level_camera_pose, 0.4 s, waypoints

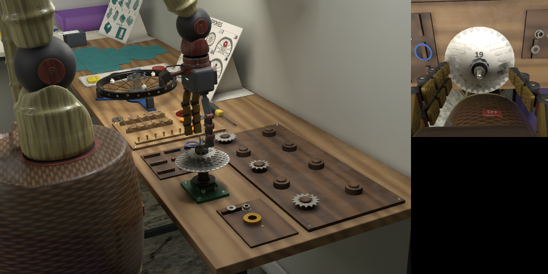R -42 527 1297, 0 100 0, 42 0 -91, 90. Camera 1487, -2 38 92, 100 6 0
R490632574500600500542500409090

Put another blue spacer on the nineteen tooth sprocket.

R484625590499600500541500409051
